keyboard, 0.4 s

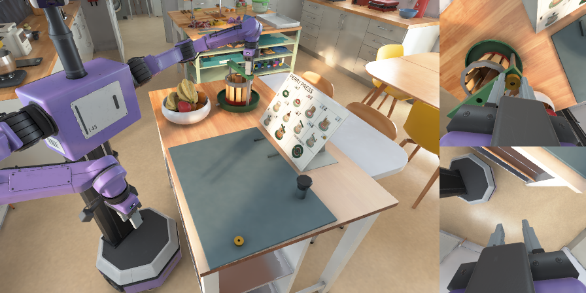R -273 641 438, 4 100 7, 86 0 -52, 38. L 151 528 1265, 0 100 0, -39 -1 -92, 31. Base. Camera 1674, -1 64 77, 100 1 0

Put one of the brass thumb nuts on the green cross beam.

L> e45 x31
